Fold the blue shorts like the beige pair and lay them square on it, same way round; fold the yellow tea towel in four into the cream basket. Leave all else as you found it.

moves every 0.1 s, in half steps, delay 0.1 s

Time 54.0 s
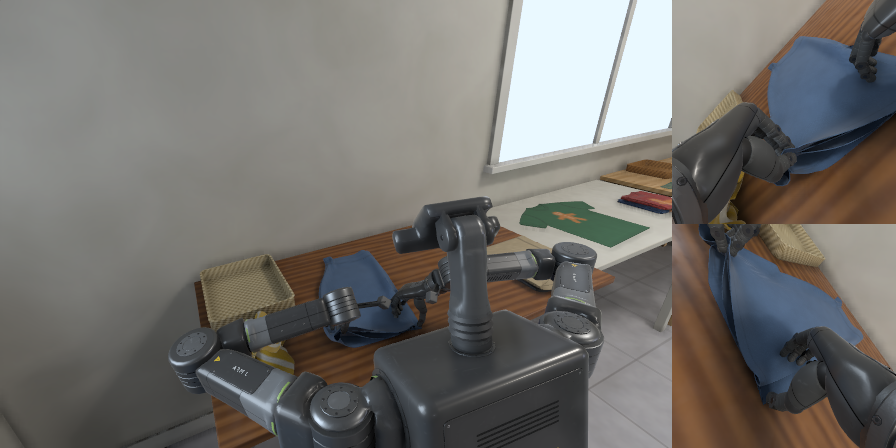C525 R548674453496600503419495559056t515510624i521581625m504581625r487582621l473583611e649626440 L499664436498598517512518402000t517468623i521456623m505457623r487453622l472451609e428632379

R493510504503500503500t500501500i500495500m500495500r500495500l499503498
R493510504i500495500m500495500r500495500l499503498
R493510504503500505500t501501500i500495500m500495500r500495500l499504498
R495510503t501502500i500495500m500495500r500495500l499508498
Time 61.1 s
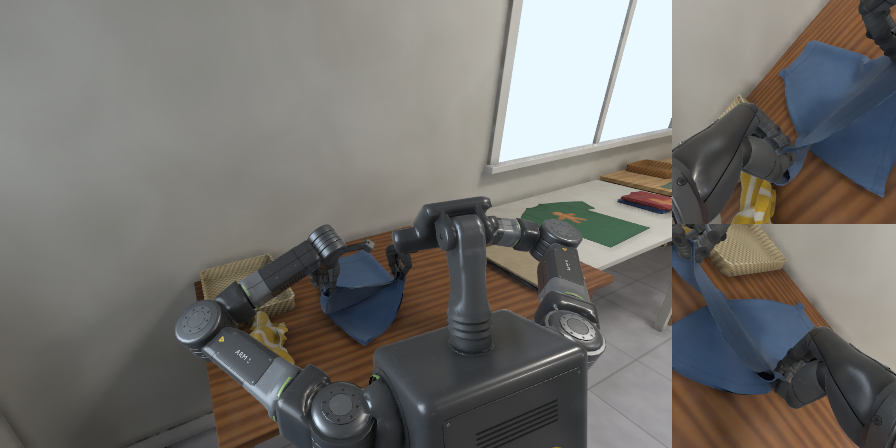C525 R542646471498600501431498573000t515529623i521544623m504545624r488547622l472588610e637611445 L492641452500600502514502401000t517467623i521456624m505457623r487453622l472451609e433619386

R492482537497512497500 L483478541
R492482537499514496500 L483482541498498501500
R492486535499512498500 L483486539498498501500
R494490531499510498500 L484488535
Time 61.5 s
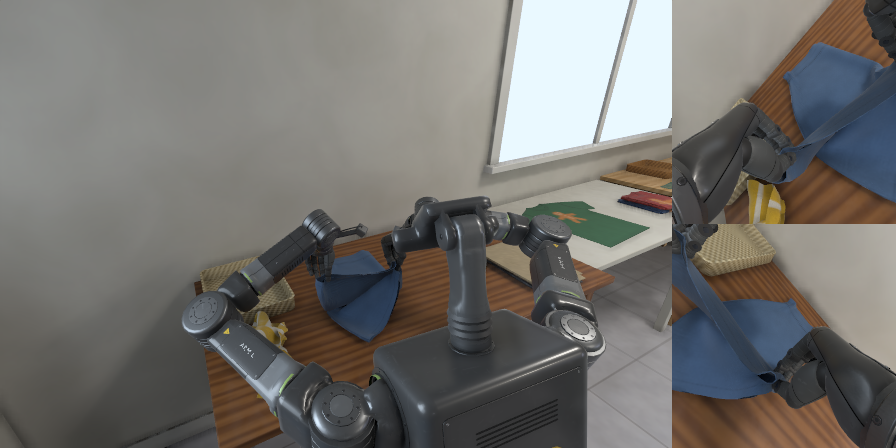C525 R539642478501600498437502578000t515529623i521544623m504545624r488547622l472588610e632609447 L489637460501600498515498401000t517467623i521456624m505457623r487453622l472451609e435616389

R495494526499508498500 L486492527498498499500
R497494518501506498500 L491494518
R500496508 L494496509
hold
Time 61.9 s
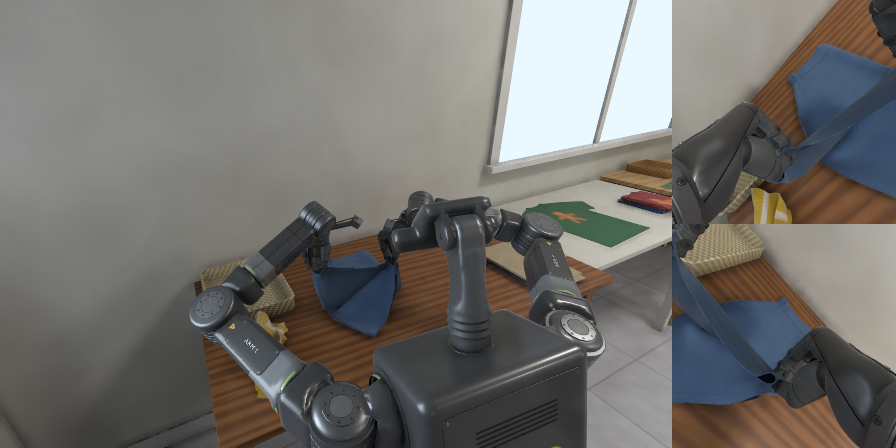C525 R538641483502600497442503581000t515529623i521544623m504545625r488547622l472588610e627608448 L487635466501600496516496401000t517467623i521456624m505457623r487453622l472451609e438615391

hold
L499498498
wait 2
B506500500
B519500500
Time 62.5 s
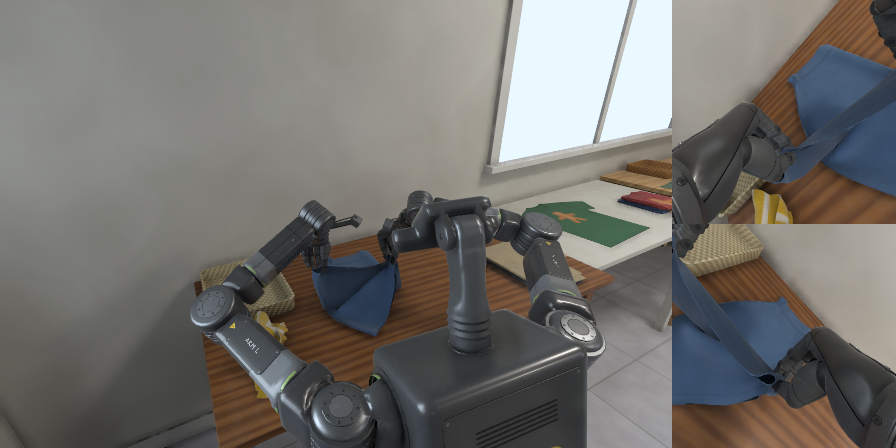C525 R538641484502600497442503581000t515529623i521544623m504545625r488547622l472588610e627608448 L487635466501600496516496401000t517467623i521456624m505457623r487453622l472451609e438615391

B531500500
R499508510 B536500500
B531500500
B519500500
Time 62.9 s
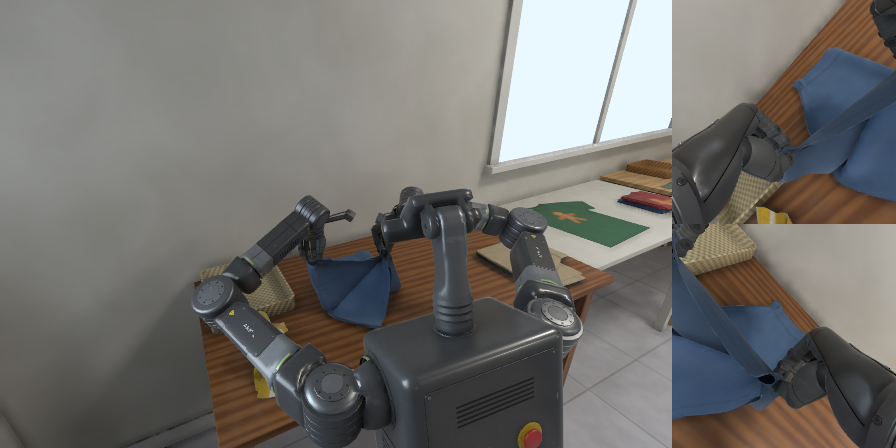C525 R533642496502600497442503581000t515529623i521544623m504545624r488547622l472588610e624608458 L483636479501600496516496401000t517467623i521456624m505457623r487453622l472451609e435615401

L502490486501500502500
hold
hold
hold
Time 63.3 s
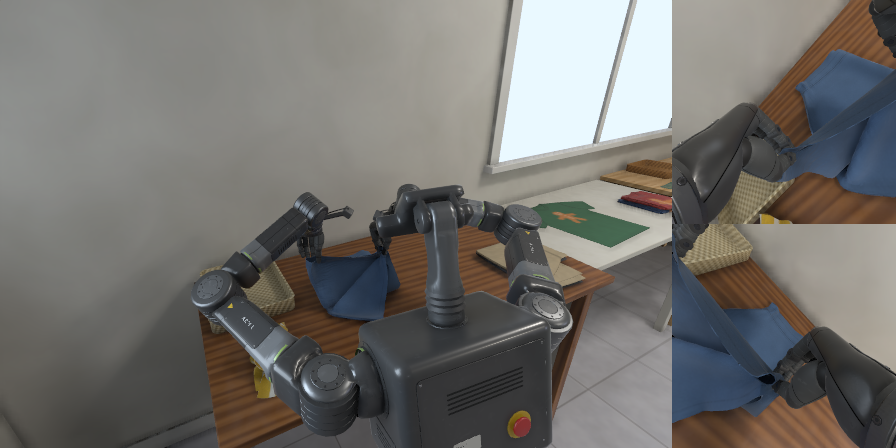C525 R533640497501600498442503581000t515529623i521544623m504545624r488547622l472588610e623608463 L482634480501600497516497401000t517467623i521456624m505457623r487453622l472451609e433614406

hold
hold
hold
hold
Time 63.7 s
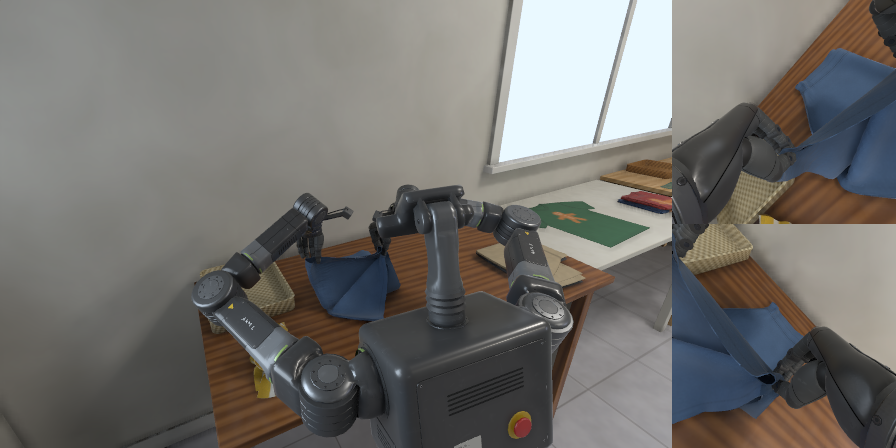C525 R533641498502600497442503581000t515529623i521544623m504545624r488547622l472588610e622608463 L482635481501600496516496401000t517467623i521456624m505457623r487453622l472451609e433615406

hold
hold
R501498498 L501498498500500500500
R501498498 L501498498
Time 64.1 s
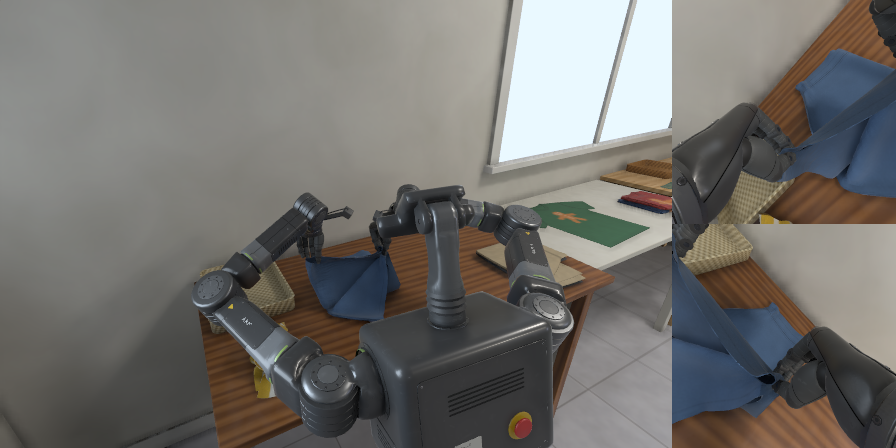C525 R533641498502600497442503581000t515529623i521544623m504545624r488547622l472588610e622608463 L482635481501600496516496401000t517467623i521456624m505457623r487453622l472451609e433615406

hold
hold
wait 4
R502500501
R501502504 L497500503
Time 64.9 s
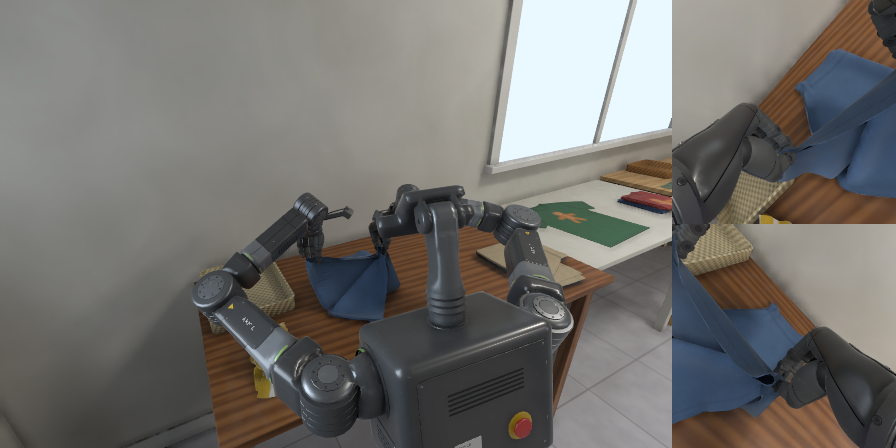C525 R533640498502600497442503581000t515529623i521544623m504545624r488547622l472588610e622608463 L482635481501600496516496401000t517467623i521456624m505457623r487453622l472451609e433615406

R497504510 L495502511
R495506519498502499500 L492506521
R493510527499502498500 L488508528498500499500
R489514532499502498500 L486514536
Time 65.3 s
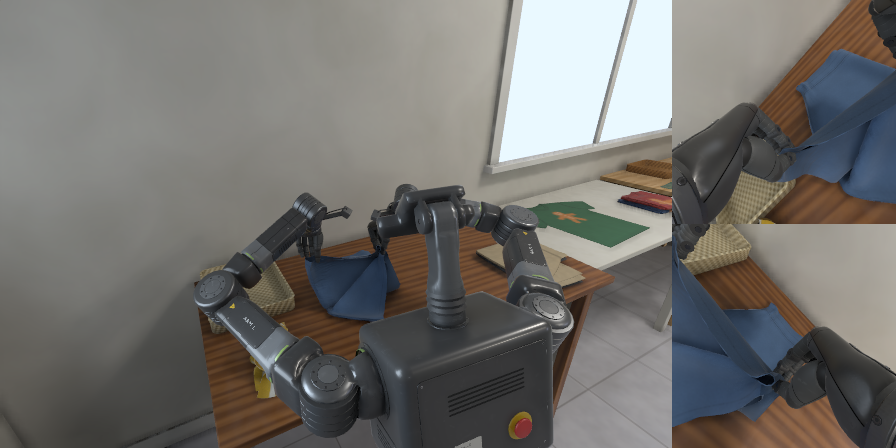C525 R532641500502600496443504582000t515529623i521544623m504545624r488547622l472588610e621608463 L481636484501600496516496401000t517467623i521456624m505457623r487453622l472451609e434615407

R488516536499502498500 L485518539498500501500
R487518540499504498500 L484522543498500501500
R487522540499504498500 L485522541496500501500
R488524538499504498500 L485524541
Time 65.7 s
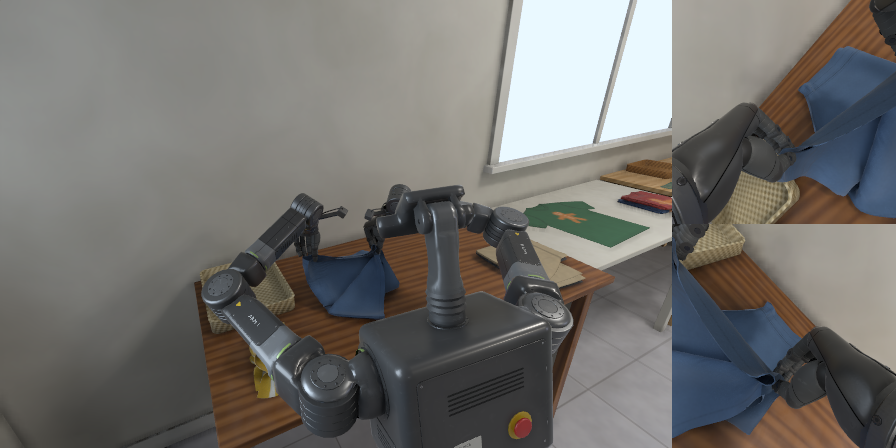C525 R529645508503600495444506583000t515529623i521544623m504545624r488547622l472588610e616610465 L478640492501600494516494401000t517467623i521456624m505457623r487453622l472451609e437617410

R488524536499504498500 L485526539498498499500
R489526534499502498500 L485530539498498499500
R489528532497502497500 L485534539496498499500
R490528530497502497500e467508506 L486536538
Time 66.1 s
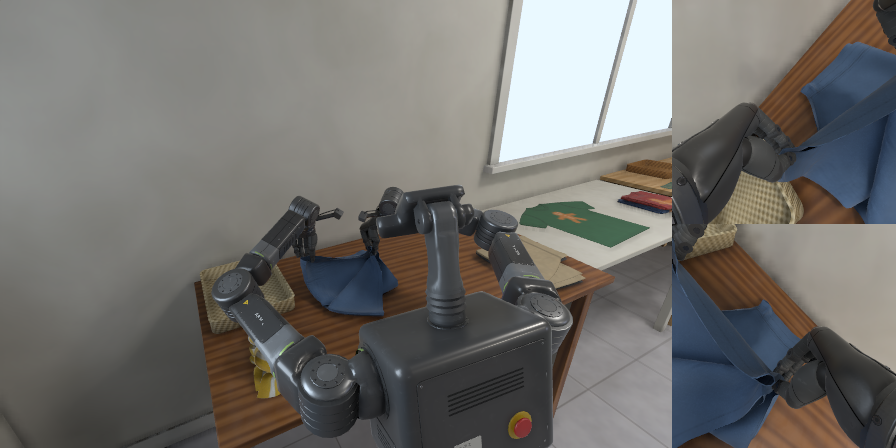C525 R526650515505600493446509584000t515529623i521544623m504545624r488547622l472588610e610612466 L475646500502600491517491402000t517467623i521456624m505457623r487453622l472451609e441619413

R490528528499504498500 L489538534496498501500e526508519
R491530526499504498500 L490538530
R491530525 L490538528498498499500
R492532523499502498500 L491540526498498499500
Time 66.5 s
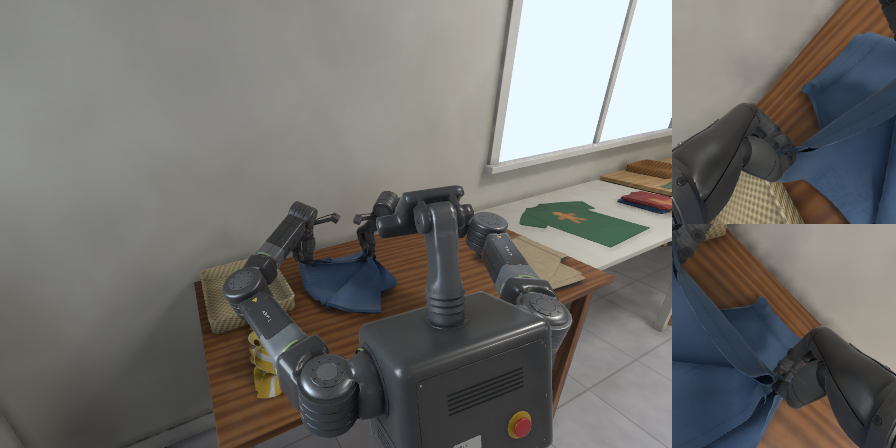C525 R524656521506599490448512585000t515529623i521544623m504545624r488547622l472588610e604614467 L473653507502599489518489402000t517467623i521456624m505457623r487453622l472451609e445621417

R492530523499500498500 L489542524
R493530519 L492540523498498499500
R493528517 L493540519
R494526513500500500500 L496534515
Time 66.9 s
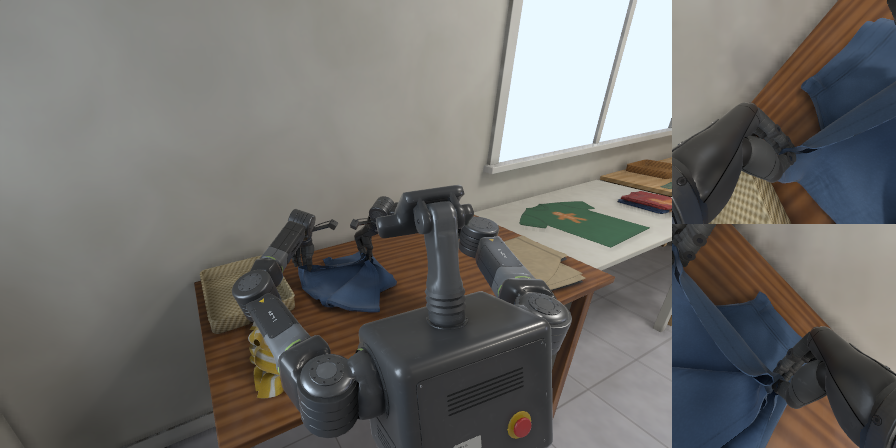C525 R522663525507599489448513585000t515529623i521544623m504545624r488547622l472588610e599617468 L471662512503599487519486403000t517467623i521456624m505457623r487453622l472451609e449624420

R497522510 L495530509
R498516508 L496524505
R497510503500500500500 L497516503500498500500
R499506502 L499506502
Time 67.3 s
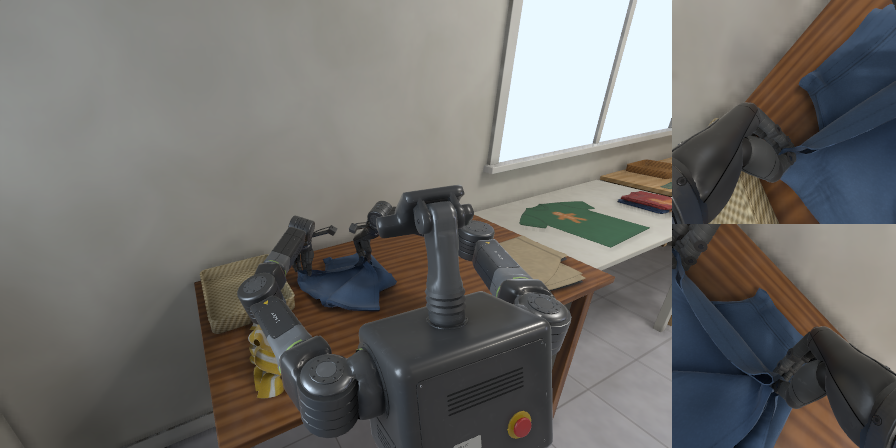C525 R522667528507599489449514585000t515529623i521544623m504545624r488547622l472588610e597620468 L471668514503599487519486403000t517467623i521456624m505457623r487453622l472451609e452627421

hold
hold
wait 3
R501494496 L499498496
hold
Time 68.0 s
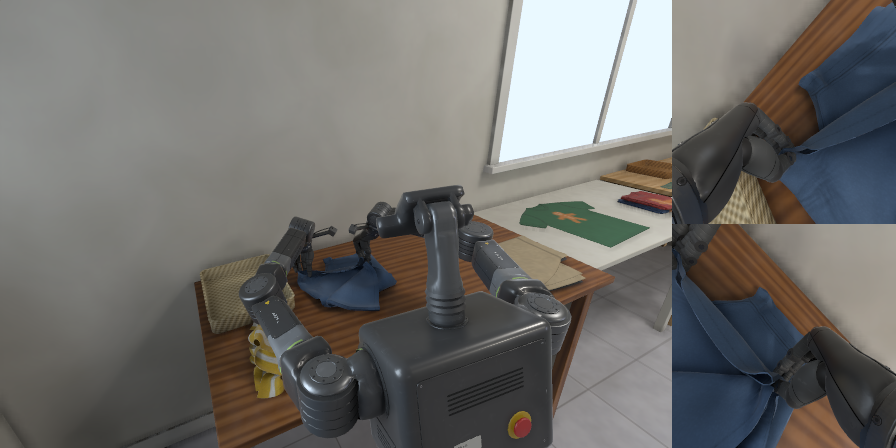C525 R521668528507599488449514585000t515529623i521544623m504545624r488547622l472588610e596621468 L471669515503599487520486403000t517467623i521456624m505457623r487453622l472451609e452628422

hold
R502498499
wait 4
Lt503471487i498513493m500502498r499495501l499496501
Lt500492497i500491501m499484502r499482502l497485502
Lt498515501i501470502m499467502r499474501l499472501
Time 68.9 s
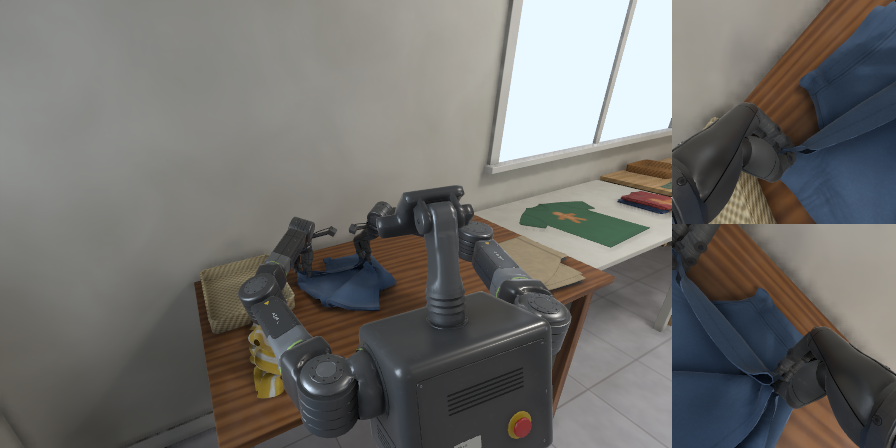C525 R522668528507599488449514585000t515529623i521544623m504545624r488547622l472588610e596620468 L470669515503599487520486403000t517466622i521455624m504457623r487452622l472450610e452628421

L501496498502500501500t499523502i500469501m500471502r500477499l502473499
Lt499523503i499476500m501485500r502488498
L501496498504500501500t500510501i499489499m501491499r501491499l502492498
L500496500i500497500m500494500
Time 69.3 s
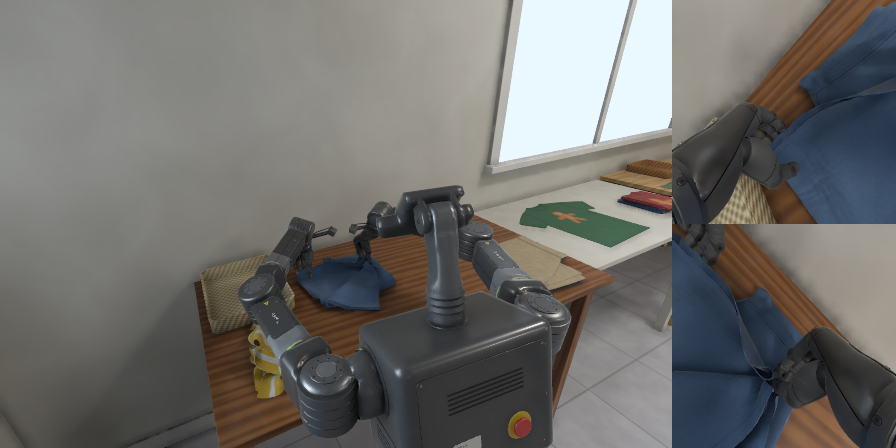C525 R522668528507599488449514585000t515529623i521544623m504545624r488547622l472588610e596620468 L470669515503599487520487403045t515484624i521423626m504425626r487425622l472420610e452628421

L498496499504500501500
L498494501504500501500
L497492503510500503500
L498490508514500504500
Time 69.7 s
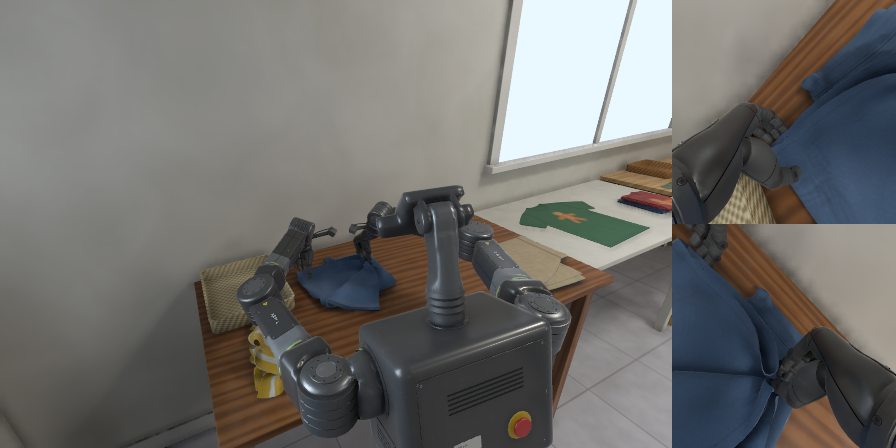C525 R522668528507599488449514585000t515529623i521544623m504545624r488547622l472588610e596620468 L470669515502599490520490403052t515487624i521420626m504420626r487420622l473417609e451628421

L497486512518500503500
L494484515518500503500
L494478515518500503500
L494474513515500504500
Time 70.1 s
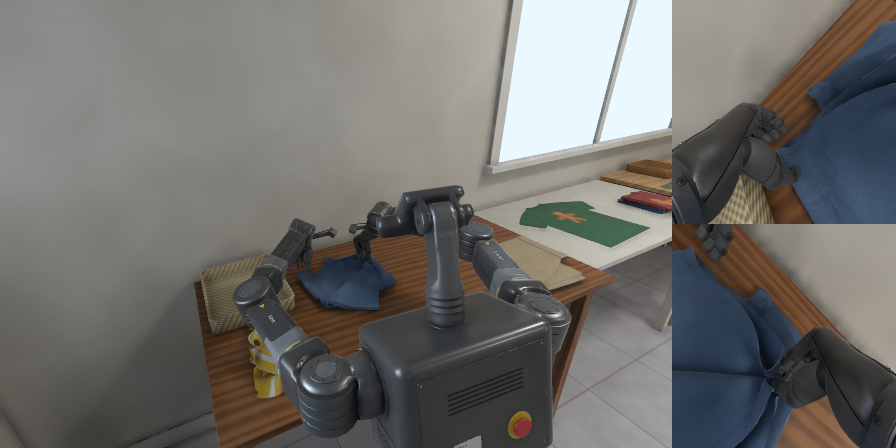C525 R522667528507599488449514585000t515529623i521544623m504545624r488547622l472588610e596620468 L469666518500600500520500402052t515487624i521420626m504420626r487420622l473417609e449629419

L495468511514500504500e498486499
L497464512512500501500
L498460506510500501500
L500458500508498502500
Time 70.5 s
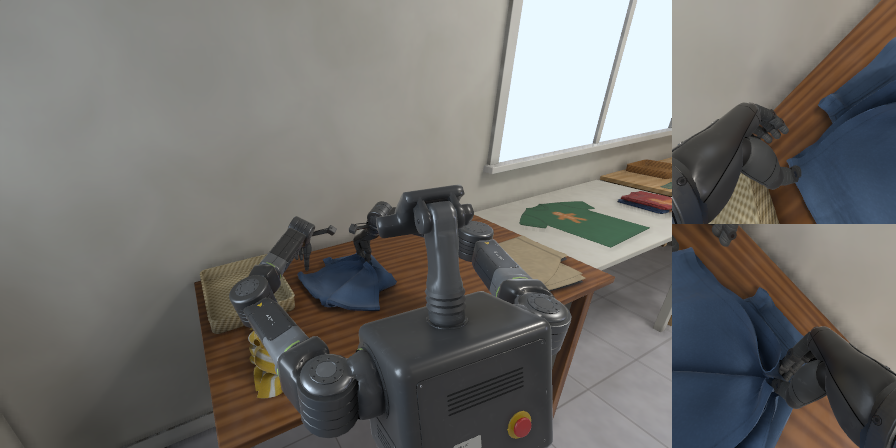C525 R522667528507599488449514585000t515529623i521544623m504545624r488547622l472588610e596620468 L468661521498600510520510402052t515487624i521420626m504420626r487420622l473417609e447627419

L506454487504496501500
L512450472498496499500
L517448459496494499500
L520450456496494499500
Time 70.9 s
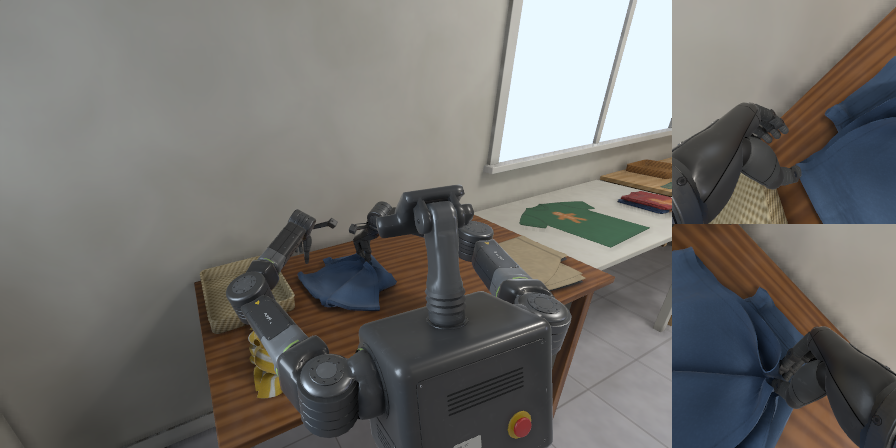C525 R522668528507599488449514585000t515529623i521544623m504545624r488547622l472588610e596620468 L469653520497599512522513403052t515487624i521420626m504419626r487420622l473417609e446624418

L515468467
hold
L501498496498500499500
hold
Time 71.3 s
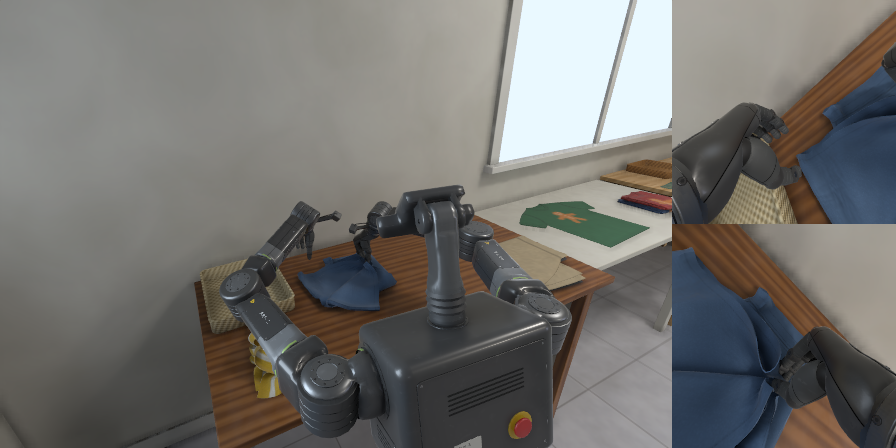C525 R522667528507599488449514585000t515529623i521544623m504545624r488547622l472588610e596620468 L471646514497599511524511404052t515487624i521420626m504419626r487420622l473417609e444621416

hold
L514486479498498499500
L528480460496496499500
L539480448496490499500e493484494
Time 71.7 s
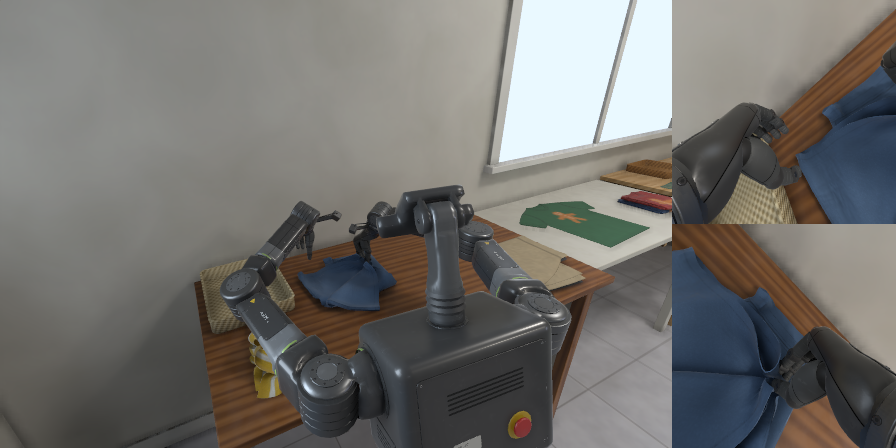C525 R522668528507599488449514585000t515529623i521544623m504545624r488547622l472588610e596620468 L472646513498600510525510404052t515487624i521420626m504419626r487420622l473417609e444621416

L545492450496488499500
L551496450496486499500
L556498445496484499500
L562498440496484499500
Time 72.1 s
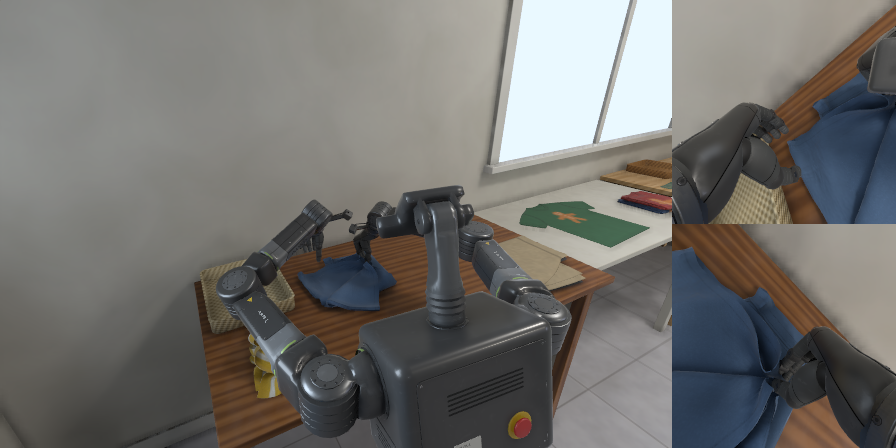C525 R522667528507599488449514585000t515529623i521544623m504545624r488547622l472588610e596620468 L480644503498600507532508405052t515487624i521420626m504419626r487420622l473417609e443618415

L566498439496484499500
L566498439496484499500e523488515
L564496441496484499500
L560496446496486499500
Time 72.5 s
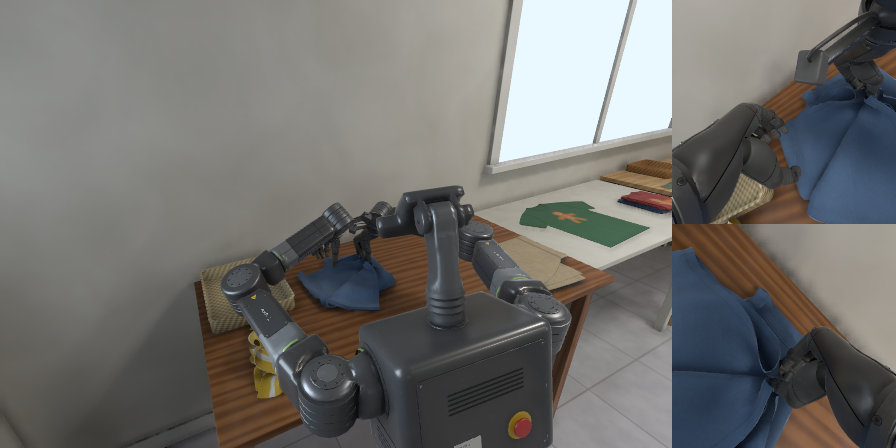C525 R522667528507599488449514585000t515529623i521544623m504545624r488547622l472588610e596620468 L493644492498600505542506410052t515487624i521420626m504419626r487420622l473417609e445617417

L557498449496486499500e529482516
L554502455496486499500e528464512
L551506458496488499500e527450507
L552514462498490499500e531448506
